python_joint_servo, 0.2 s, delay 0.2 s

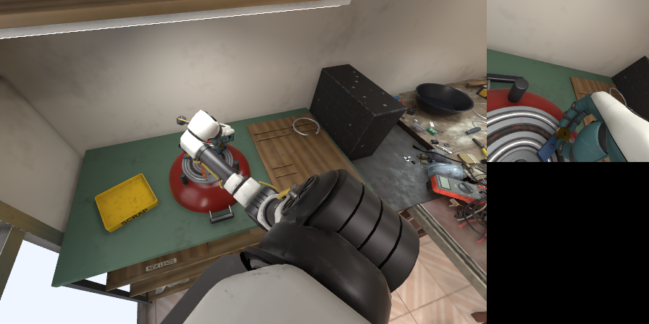R joints 18 18 87 -17 -93 66, 469 -448 133, -1 0 -100, 29 -96 0, 16, tips 16 31 124, 24 62 125, 6 63 124, -10 40 60, -21 40 54. Torso joints 455. Base. Head -51 51. Camera 39 -63 732, 40 -49 -78, -78 -63 0
arm.servo_j([0.322, 0.322, 1.527, -0.296, -1.625, 1.156])
arm.gripper.move(0.016)
arm.move_thumb(0.016, 0.031, 0.124)
arm.move_index(0.024, 0.062, 0.125)
arm.move_middle(0.006, 0.063, 0.124)
arm.move_ring(-0.010, 0.040, 0.060)
arm.move_little(-0.021, 0.040, 0.054)
torso.move(0.455)
base.move(0.000, 0.000, 0.000)
head.move(-0.890, 0.888)

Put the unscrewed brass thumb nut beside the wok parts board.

arm.servo_j([0.102, 0.614, 1.746, 0.309, -1.254, 0.532])
arm.gripper.move(0.001)
arm.move_thumb(0.017, 0.046, 0.119)
arm.move_index(0.022, 0.055, 0.123)
arm.move_middle(0.006, 0.056, 0.122)
arm.move_ring(-0.010, 0.041, 0.057)
arm.move_little(-0.021, 0.041, 0.052)
